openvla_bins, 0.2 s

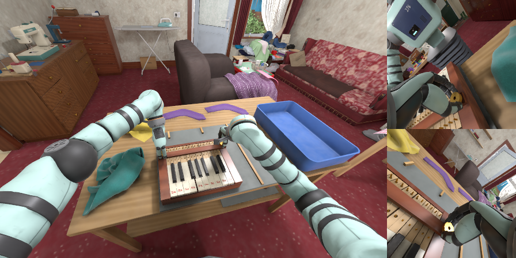R 126 62 607, -3 72 69, -7 -69 72, 17, tips 12 24 104, 19 52 105, 5 55 105. L -130 98 556, -3 73 69, -42 -64 65, 17, tips 14 -24 104, 20 -54 105, 5 -53 104. Base. Head -12 33. Camera 547, 4 -72 -69

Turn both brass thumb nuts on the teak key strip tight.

128 128 128 128 128 128 5 127 127 128 128 128 128 128 128 128 128 128 128 128 128 128 7 127 130 128 128 127 128 128 127 128 128 128 128 128 128
